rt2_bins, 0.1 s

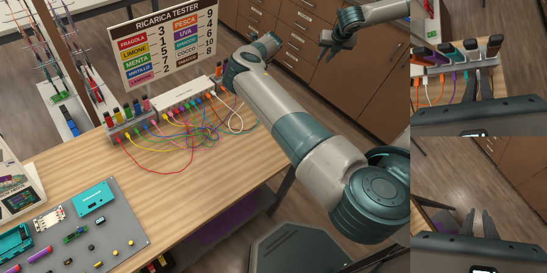R 603 -408 138, 28 -27 -92, -70 -71 -1, 23. L 764 -108 52, 39 1 -92, 2 -100 0, 11. Base. Camera 83 579 876, 49 -34 -80, -56 -83 1

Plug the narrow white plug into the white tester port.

0 128 128 128 128 128 128 209 130 128 128 128 128 128 255 128 128 128
